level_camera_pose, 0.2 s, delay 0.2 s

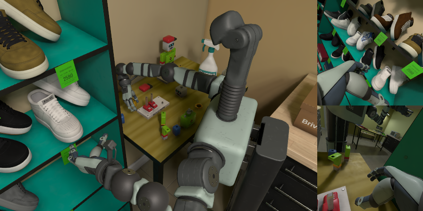R -113 893 1013, 44 90 -7, -14 -1 -99, 56, tips 13 5 105, 20 74 106, 6 73 105, -8 34 55. L -191 550 464, -16 12 98, 94 -30 19, 81, tips 13 10 103, 18 -89 104, 3 -89 105, -11 -90 102. Base. Camera 986, 1 66 75, 100 -1 0
R472723503544590493486499401056t500500500i500500500m500500500r500500500 L452637366484512598594470519081t500500500i500500500m500500500r500500500 B500500500

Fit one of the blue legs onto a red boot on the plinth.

R470723502543588478457499410056
